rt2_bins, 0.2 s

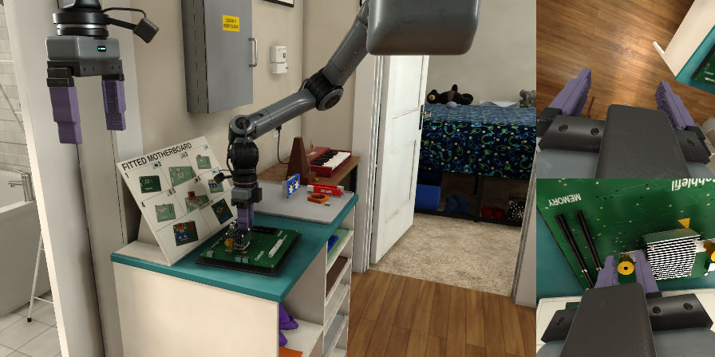R 406 -153 841, 0 0 -100, 7 100 0, 28. L 450 419 1219, 0 0 -100, 0 -100 0, 94. Base. Camera 65 946 1321, 23 -93 -28, -97 -24 0

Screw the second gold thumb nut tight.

0 128 128 128 128 128 128 193 128 128 128 128 128 128 0 128 128 128
